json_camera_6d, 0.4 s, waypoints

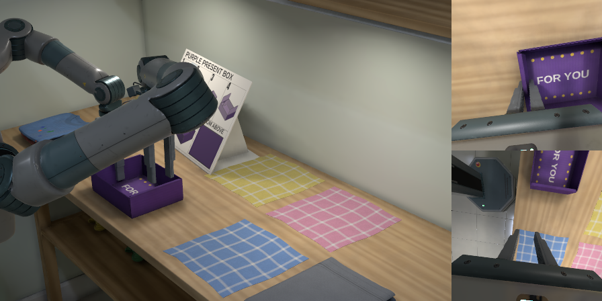R -157 58 1772, 1 92 40, 79 -25 55, 40. L -313 70 2136, 4 92 39, 61 29 -74, 13. Base. Camera 1754, -3 -91 -41
{"right": {"position": [-0.157, 0.058, 1.772], "rotation": [-0.608, -0.309, 0.732, 0.794, -0.249, 0.554], "gripper": 0.040}, "left": {"position": [-0.313, 0.070, 2.136], "rotation": [0.795, -0.269, 0.544, 0.606, 0.290, -0.741], "gripper": 0.013}, "base": [0.000, 0.000, 0.000]}

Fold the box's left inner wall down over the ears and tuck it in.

{"right": {"position": [-0.157, 0.058, 1.772], "rotation": [-0.608, -0.309, 0.732, 0.794, -0.248, 0.555], "gripper": 0.040}, "left": {"position": [-0.314, 0.074, 2.139], "rotation": [0.793, -0.275, 0.544, 0.609, 0.307, -0.732], "gripper": 0.005}, "base": [0.000, 0.000, 0.000]}
